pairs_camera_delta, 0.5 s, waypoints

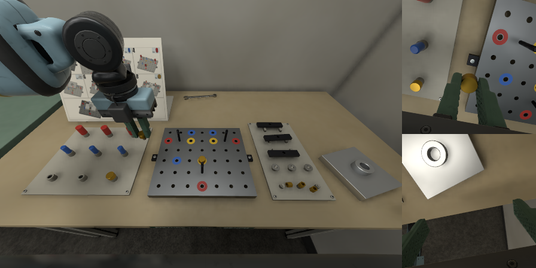R 522 86 257, 0 67 74, 100 0 1, 110. L -161 -4 364, 0 67 74, 100 0 0, 20. Base. Head 0 48. Camera 384, 0 -67 -74

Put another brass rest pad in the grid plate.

R: position x=+0 y=+0 z=+0 rotation rx=+0.0 ry=-0.1 rz=+0.1 | L: position x=+118 y=-30 z=+42 rotation rx=+0.0 ry=+0.4 rz=-0.3 grip=-10 | base forward=+0 left=+0 turn_left=+0.0 | head pan=-0.2 tilt=+0.0
